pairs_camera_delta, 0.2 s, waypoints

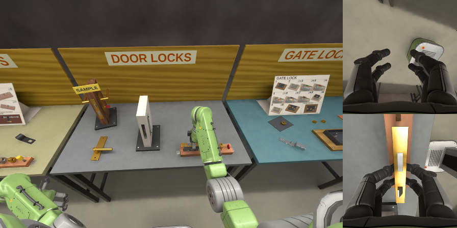R 138 184 782, 1 71 71, 5 71 -71, 8, tips 18 -11 146, 18 13 146, -18 12 146, -18 -12 145. L -553 456 654, 12 74 66, 95 -27 14, 42, tips 18 29 147, 18 -29 147, -18 -29 147, -18 29 147. Base. Head -3 45. Camera 761, 0 -71 -71

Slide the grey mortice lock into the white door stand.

R: position x=+0 y=-1 z=-1 rotation rx=+0.1 ry=+0.0 rz=+0.0 grip=-8 thumb thumb_x=+0 thumb_y=+40 thumb_z=-31 index index_x=+0 index_y=-53 index_z=-49 middle middle_x=+0 middle_y=-52 middle_z=-48 ring ring_x=+0 ring_y=+50 ring_z=-46 | L: position x=+0 y=+0 z=+0 grip=+1 thumb thumb_x=+0 thumb_y=+0 thumb_z=+0 index index_x=+0 index_y=+0 index_z=+0 middle middle_x=+0 middle_y=+0 middle_z=+0 ring ring_x=+0 ring_y=+0 ring_z=+0 | base forward=+0 left=+0 turn_left=+0.0
